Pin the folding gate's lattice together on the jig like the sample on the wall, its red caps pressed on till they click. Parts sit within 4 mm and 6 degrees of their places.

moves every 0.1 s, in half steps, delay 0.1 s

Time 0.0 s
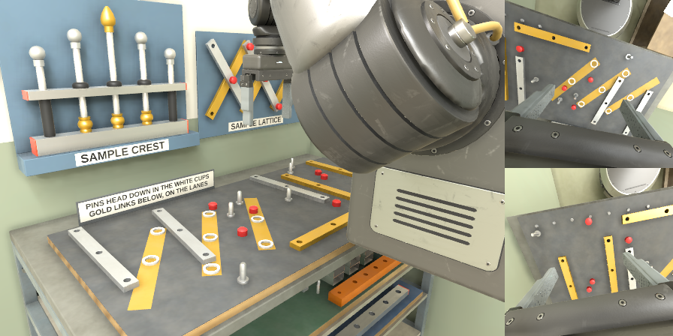C517 R592550513500600500431500428110e643453487 L509535443500600500431500428110e501437381

hold
R500494500 L500494500
R500480500e500482500 L500482500e500482500
R500464498e500464500 L500464498e500464500
R500450498e500452498 L500450498e500452498
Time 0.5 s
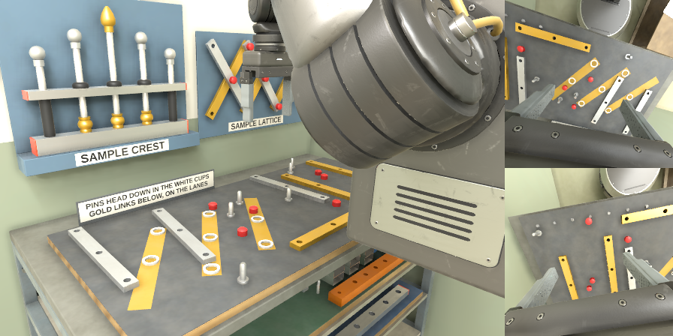C517 R592546513500600500431500428110e643449487 L509531443500600500431500428110e501433381

R502446498e501452496 L500446498e501452496
R500450500e500454498 L500450500e502454498
R500456500e500456500 L500456500e500456500
R500462500e498460502 L500462500e498458502
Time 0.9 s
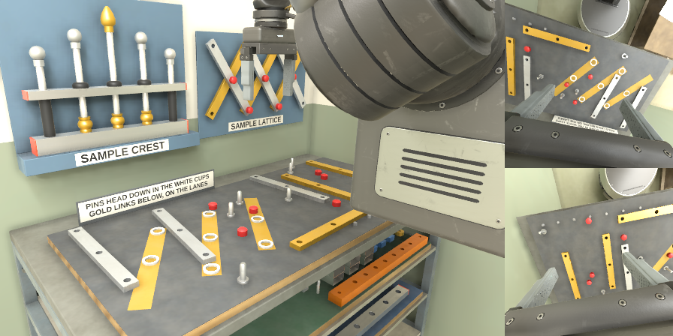C517 R592536513500600500431500428110e643439486 L509521443500600500431500428110e502424380

R500472500e499466506 L500472500e497464505
hold
hold
hold
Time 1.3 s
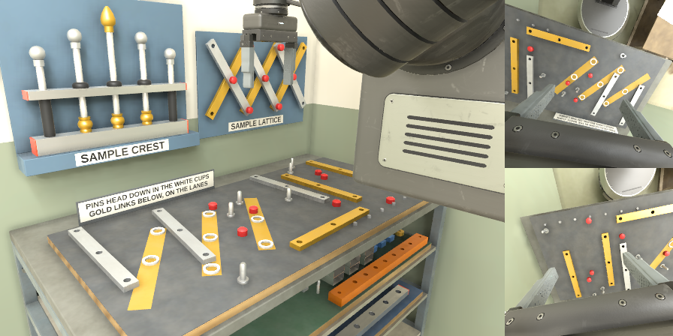C517 R592533513500600500431500428110e643435487 L509518443500600500431500428110e501419381

hold
hold
hold
Le490504502
Le478510504
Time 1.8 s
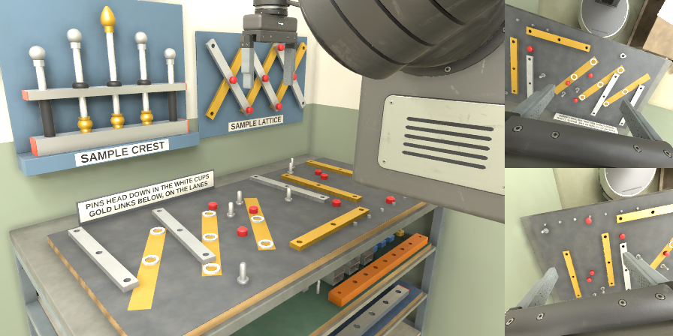C517 R592533513500600500431500428110e643435487 L509517443500600500431500428110e501420381

Le470514505
Le472516505
hold
hold
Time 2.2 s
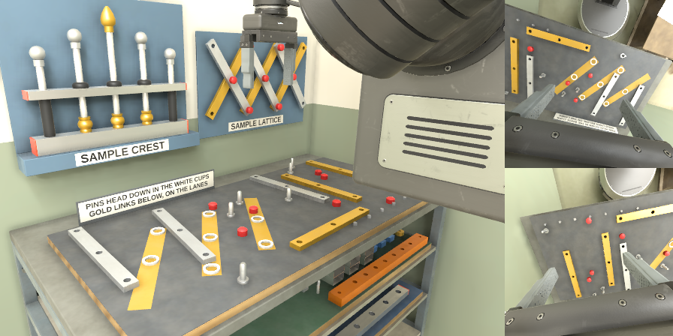C517 R592533513500600500431500428110e643435487 L509517443500600500431500428110e496422382

hold
hold
hold
hold
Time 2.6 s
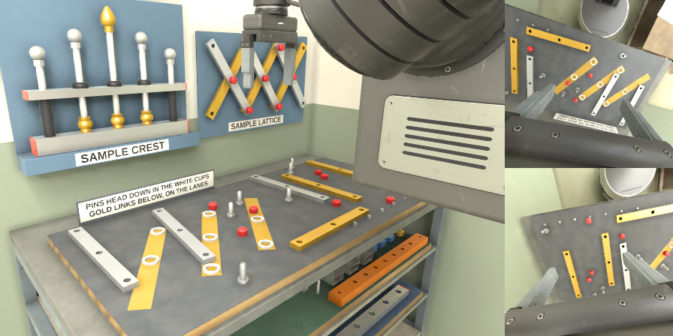C517 R593533513500600500431500428110e643435487 L509517443500600500431500428110e496422382

B500500503
B500500512
B500500526
R496498499 B500500539
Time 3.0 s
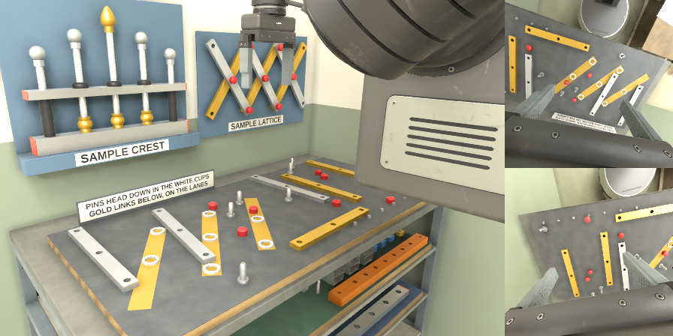C517 R587533513500600500433500425110e638435489 L506517441500600500433500425110e495422379

L493500497 B500500550
R493498497 B500500559
R495500497 L495500497 B500500567
B500500573
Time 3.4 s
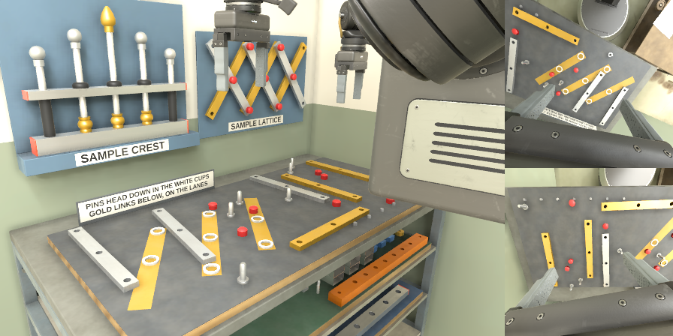C517 R559533512500600500447500415110e614435497 L492517426500600500447500415110e492422363

R500498498 B500500575
L499498496 B500500575
B500500574
B500500569
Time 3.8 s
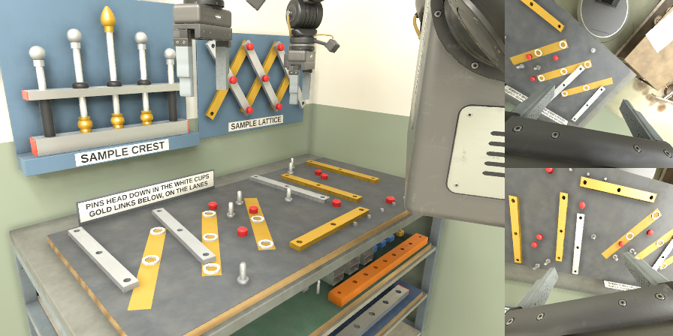C517 R524532502500600500468500405110e581435500 L478517404500600500468500405110e492422343

L502500500 B500500561
B500500553
B500500542
B500500530
